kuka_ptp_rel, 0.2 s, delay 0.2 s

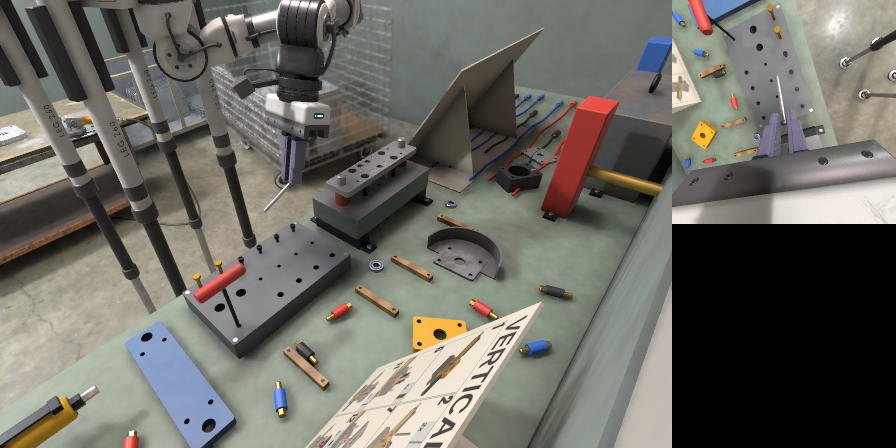R joints -47 98 80 121 72 78 37, 626 -167 1023, -3 -30 -95, -93 36 -8, 11. Torso joints 667. Base. Camera 966 -596 1343, -41 67 -62, 87 48 -5

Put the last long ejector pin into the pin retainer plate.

PTP_REL {A1 -0.50, A2 3.52, A3 0.05, A4 1.96, A5 1.82, A6 2.79, A7 0.78}
GRIP(0.0)
